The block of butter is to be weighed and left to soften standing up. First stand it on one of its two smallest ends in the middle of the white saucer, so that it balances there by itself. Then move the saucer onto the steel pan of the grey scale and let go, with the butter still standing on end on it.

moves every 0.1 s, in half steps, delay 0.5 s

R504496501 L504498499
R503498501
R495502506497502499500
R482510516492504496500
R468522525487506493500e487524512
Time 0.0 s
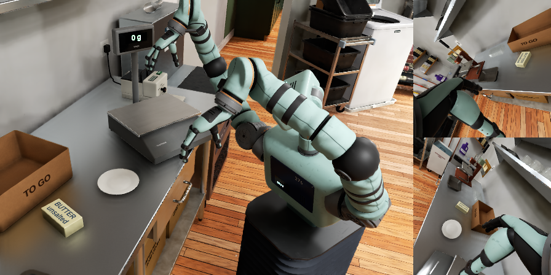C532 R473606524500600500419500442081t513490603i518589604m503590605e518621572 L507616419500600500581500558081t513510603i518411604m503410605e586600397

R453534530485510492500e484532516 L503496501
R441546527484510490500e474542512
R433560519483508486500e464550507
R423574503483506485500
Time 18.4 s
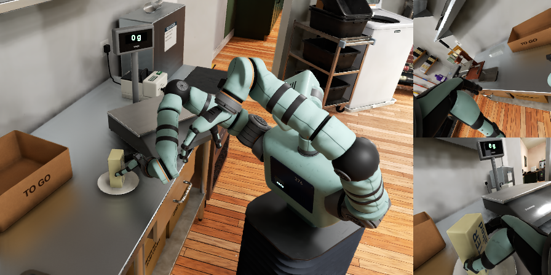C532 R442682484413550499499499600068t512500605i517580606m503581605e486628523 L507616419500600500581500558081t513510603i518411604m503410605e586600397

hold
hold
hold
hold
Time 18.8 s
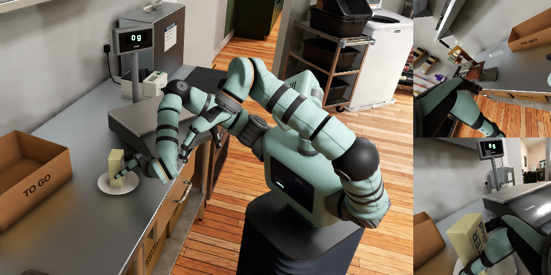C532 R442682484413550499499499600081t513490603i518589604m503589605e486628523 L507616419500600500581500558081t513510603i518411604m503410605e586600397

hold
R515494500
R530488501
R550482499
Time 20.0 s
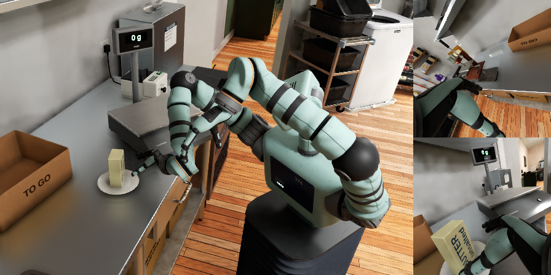C532 R457678484413550499498500600081t513489603i518589604m503589605e491619520 L507616419500600500581500558081t513510603i518411604m503410605e586600397

hold
R503496501497504499500t500507501i500497501m500497500
R503496501494506500500t500510501i500495501m500495500
R502498499487510500500
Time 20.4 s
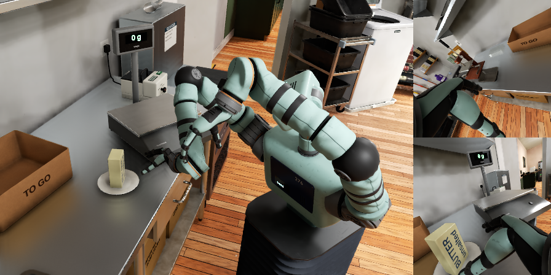C532 R463676484413550499499499600081t513489603i518589604m503589605e495613517 L507616419500600500581500558081t513510603i518411604m503410605e586600397

R501500497483514499500t500506500i500494500m500495500
R502500499479520498500t500506500i500495500m500495500
R500500500474522498500t500507500i500495500m500495500
R500502500472522498500t500507500i500495500m500495500
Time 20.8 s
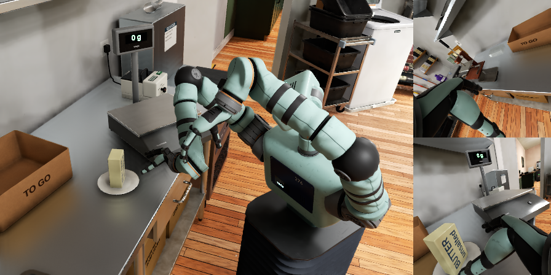C532 R463676484414550500501501600081t513493604i518588605m503588605e495613517 L507616419500600500581500558081t513510603i518411604m503410605e586600397

R500502500472524498500t500507500i500495500m500495500
R500500500472524496500t500507500i500495500m500495500
R502500499472524496500i500495500m500495500
R502500499472524498500t500505500i500495500m500495500
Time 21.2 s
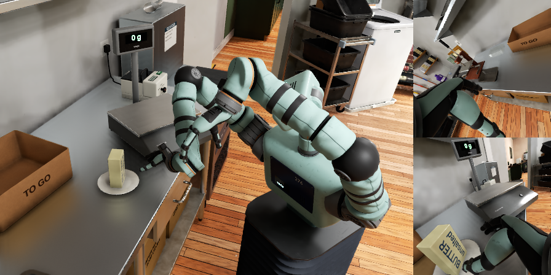C532 R463677484414551504513515598066t513502604i518580605m503581605e494614518 L507616419500600500581500558081t513510603i518411604m503411605e586600397

R500502500472524498500i500495500m500495500
R500502500472524498500t500503500i500495500m500495500
R499500498472522498500t500503500i500495500m500495500
R500500500472522498500t500503500i500495500m500495500
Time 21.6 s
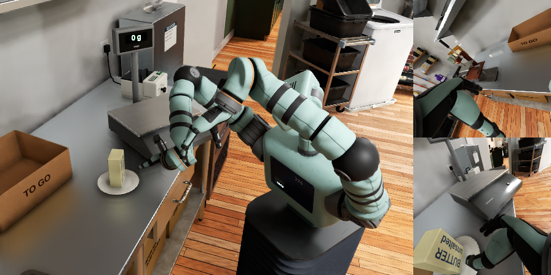C532 R462678484417555508531535588052t513510604i518574605m503575605e494615522 L507616419500600500581500558081t513510603i518411604m503410605e586600397

R500500500472524498500t500503500i500495500m500495500
R500500500472524498500t500503500i500495500m500495500
R500502500472524496500t500503500i500495500m500495500
R502502499472524496500t500503500i500495500m500495500
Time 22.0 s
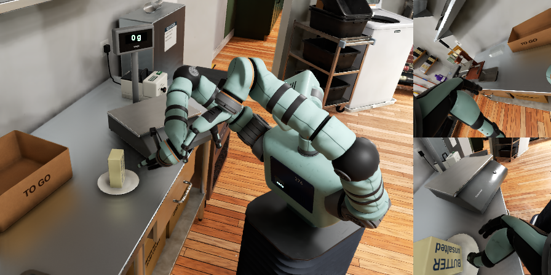C532 R462679484419558511548554569040t513515604i518567605m503568605e492617528 L507616419500600500581500558081t513510603i518411604m503410605e586600397

R500500500472524498500t500503500i500495500m500495500
R500500500472522498500t500503500i500495500m500495500
R500500500472522498500t500504500i500495500m500495500
R500500500472524498500t500504500i500495500m500495500
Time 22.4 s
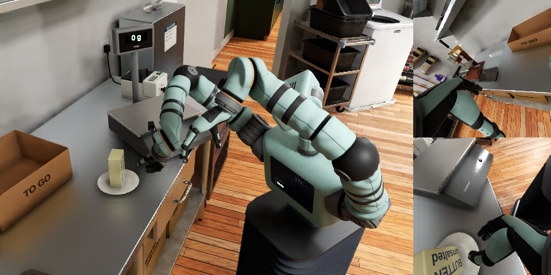C532 R461680484422562513559564549032t513518604i518562605m503563605e492618532 L507616419500600500581500558081t513510603i518411604m503410605e586600397

R500500500472524498500t500504500i500495500m500495500
R502500499477520499500t500504500i500495500m500495500
R502500499480516498500t500504500i500495500m500495500
R502498499487510498500t500504500i500495500m500494500
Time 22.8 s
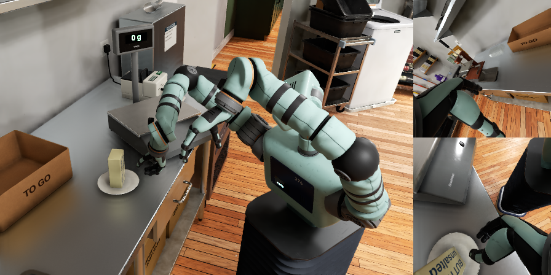C532 R461681484426566513567571522023t513521604i518556605m503557605e492621539 L507616419500600500581500558081t513510603i518411604m503410605e586600397

R503498501492506500500t500504500i500494500m500494500
Rt500504500i500494500m500494500
Rt500504500m500495500
R504496499500500500500t500505500
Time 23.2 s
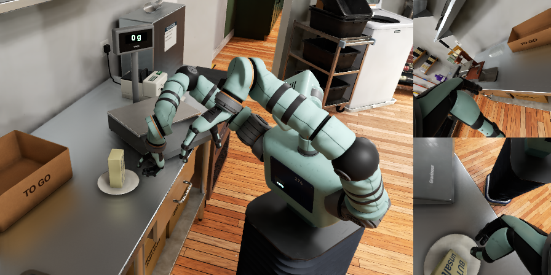C532 R461682484429569512570572497012t513526604i518550605m503551605e492624545 L506616419500600500581500558081t513510603i518411604m503410605e586600397

Rt500505500
Rt500505500
R502498499t500507497i499494498m500498498 L504494501
Rt500507497e498494492 L506488500e501494502
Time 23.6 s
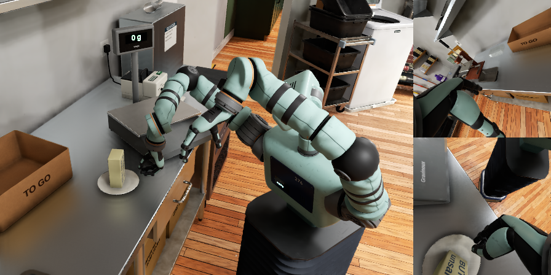C532 R460683484430570511570571490001t513530604i518544606m503544606e493625548 L507616419500600500581500558081t513510603i518411604m503410605e586600397

R503498501t500502499i500497499m500500499e500486492 L506484500e501486502
R504498501500500500500t501504499i500497499m500499500e500482492 L507478502e501482504
Rt501504499e499482490 L505476503e499480504
Rm500499500e498478488 L504474499e499478504
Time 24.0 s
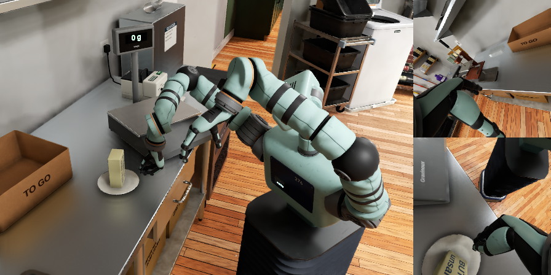C532 R461683484430570511570571490000t513534605i518543606m503541606e493625548 L507616419500600500581500558081t513510603i518411604m503410605e586600397

Re498474488 L504470499e502474506
Rt501504499e498474488 L504466499501500502500e502470508
Re500472487 L504462499e502468508
Re500472485 L504460501e501466508
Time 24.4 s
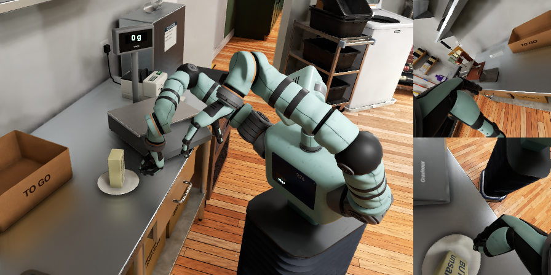C532 R461683484430571511570571490000t512534604i518542605m503541605e493622547 L507613420500600500581500558081t513510603i518411604m503410605e587596398

Rt500503499i500498499e498472486 L504460499e499464509
Re499472484 L504458499e499464511
Re499474485 L502458499e497466511
Rt501503499i499500500e498476486 L502456499e497466511
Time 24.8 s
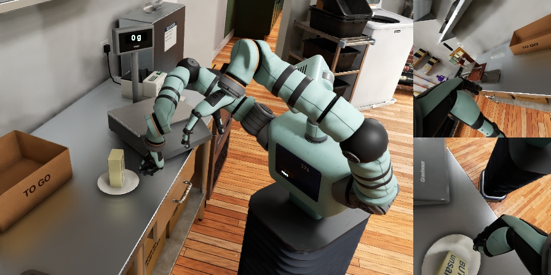C532 R460683484430571511570571490000t512534604i518541605m503541605e493617546 L507606420500600500581500558081t513510603i518411604m503410605e588590400

Rt501503499e499476485 L504456499e499464511
Re499478485 L504456499e497466511
Rt501504499e499480485 L503458497e497468509
Rt501504498i500498499e499480485 L503462497e496470508
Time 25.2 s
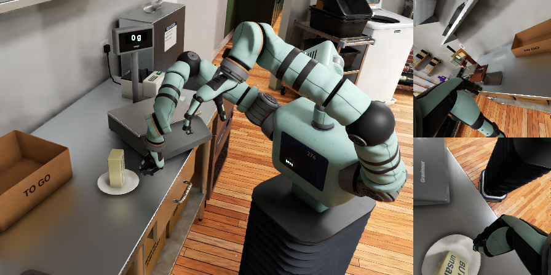C532 R461683484430571511570571490000t512533605i518540605m503541605e493610544 L507597420500600500581500558081t513510603i518411604m503410605e590581402

Re499482485 L502464499e496472508
Re500482487 L502464499e496472508
R503494501e500484487 L502466499e496472506
Ri501500500e500484487 L504466499e497470503
